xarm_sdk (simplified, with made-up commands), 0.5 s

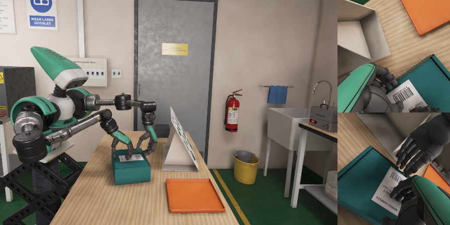R 459 -122 95, -11 -5 -99, 90 42 -12, 41, tips 15 19 124, 21 75 126, 4 76 125, -13 74 122, -28 77 109. L 550 -72 111, -55 -25 -80, -73 -33 60, 33, tips 15 -25 124, 21 -74 125, 4 -73 125, -13 -71 122, -27 -92 108. Base. Camera 839 -1219 546, -13 97 -20, 99 14 3
right.set_servo_cartesian([459.3, -121.6, 94.9, -172.9, 0.0, 115.1])
right.set_gripper_position(367)
right.move_thumb(15.3, 19.1, 124.4)
right.move_index(21.2, 74.6, 125.7)
right.move_middle(3.6, 76.4, 125.5)
right.move_ring(-12.8, 74.3, 121.9)
right.move_little(-27.6, 76.7, 109.4)
left.set_servo_cartesian([549.9, -72.1, 111.3, 143.1, 0.1, -65.3])
left.set_gripper_position(293)
left.move_thumb(15.0, -25.4, 124.0)
left.move_index(21.4, -74.5, 125.2)
left.move_middle(4.3, -72.5, 124.7)
left.move_ring(-12.7, -71.5, 122.1)
left.move_little(-27.1, -91.9, 108.2)
base.move(0.0, 0.0, 0.0)

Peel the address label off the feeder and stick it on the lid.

right.set_servo_cartesian([459.9, -122.2, 89.4, -172.1, 0.1, 115.0])
right.set_gripper_position(408)
right.move_thumb(15.4, 19.0, 124.4)
right.move_index(21.1, 84.1, 125.5)
right.move_middle(4.6, 75.2, 125.4)
right.move_ring(-12.8, 74.9, 121.8)
right.move_little(-27.8, 76.8, 109.6)
left.set_servo_cartesian([553.3, -70.6, 111.9, 143.9, 0.2, -65.2])
left.set_gripper_position(299)
left.move_thumb(15.0, -22.8, 124.2)
left.move_index(21.0, -71.6, 125.6)
left.move_middle(3.9, -71.2, 125.1)
left.move_ring(-12.5, -71.2, 121.4)
left.move_little(-27.4, -90.4, 108.4)
